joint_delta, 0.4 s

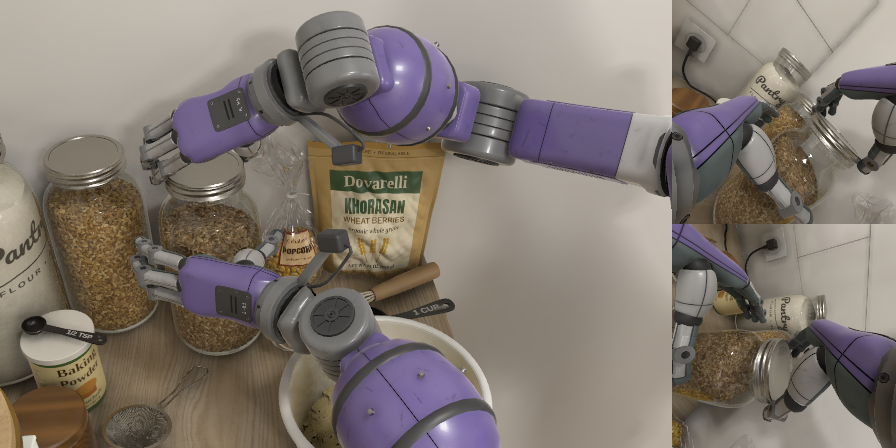R joints 89 51 -39 100 32 -91 -6, 600 -375 1156, 19 -63 -75, 96 28 1, 87, tips 14 -1 124, 20 102 125, 4 100 125, -13 94 121. L joints 93 -8 -81 62 -1 -23 150, 600 -318 1090, 10 -97 -22, -99 -9 -5, 96, tips 15 27 115, 21 -121 115, 4 -121 116, -13 -122 112. Torso joints 458. Camera 557 304 1583, -12 -78 -61, -99 14 2

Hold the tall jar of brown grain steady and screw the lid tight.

R533474495504497456502509t500491499i500504500m500507500r500510500 L502534499547515488491500t500501500i500500500m500499500r500500500
